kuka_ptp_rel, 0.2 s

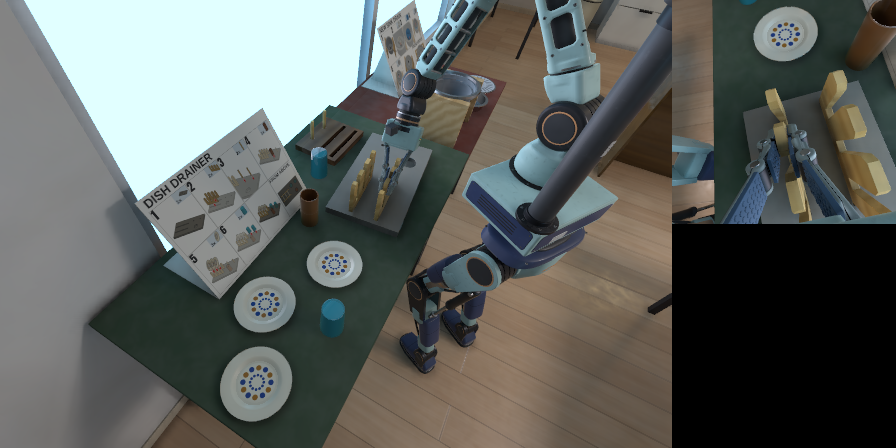R joints -7 33 28 131 31 25 54, 251 292 106, -29 37 -88, 78 62 0, 11. Torso joints 404. Base. Camera -308 780 796, 55 -33 -77, -46 -89 4

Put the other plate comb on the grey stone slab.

PTP_REL {A1 0.16, A2 0.08, A3 0.09, A4 0.03, A5 0.04, A6 -0.06, A7 -0.18}
GRIP(0.0)
